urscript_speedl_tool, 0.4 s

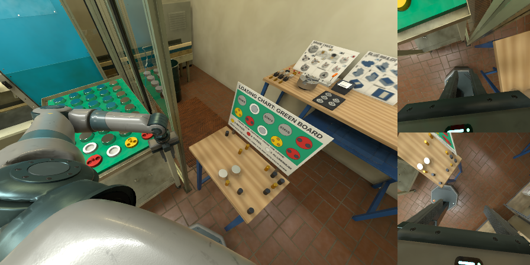R 444 279 24, 0 100 0, 91 0 -42, 128. L -158 650 372, 0 100 0, 89 0 46, 34. Base. Head 25 50. Camera 763, 0 77 64, 100 0 0

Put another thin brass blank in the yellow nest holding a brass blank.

speedl(in_tool([0.000, 0.001, 0.000, 0.00, 0.00, 0.00]), a=5) # right
rq_move(0) # right
speedl(in_tool([-0.149, 0.189, -0.003, 0.01, -0.01, 0.52]), a=5) # left
rq_move(188) # left
set_base([0.000, 0.000, 0.000])
set_head([0.00, 0.00])
